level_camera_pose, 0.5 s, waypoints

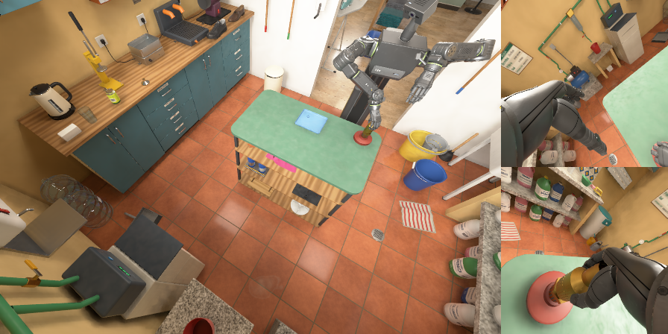R 814 1041 963, 1 100 1, 26 1 -97, 43, tips 12 12 104, 18 68 105, 3 67 106, -10 61 102, -23 62 92. L 798 695 846, 0 100 0, 52 0 86, 81, tips 13 10 103, 18 -89 104, 3 -90 105, -11 -90 102, -24 -88 86. Base. Camera 2045, 0 85 52, 100 0 0
R704760491501600501526501403043t500500500i500500500m500500500r500500500l500500500 L700674461500600500552500586081t500500500i500500500m500500500r500500500l500500500 B500500500

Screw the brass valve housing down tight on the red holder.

R704760491500600500446500416028t504517497i500490499m500493499
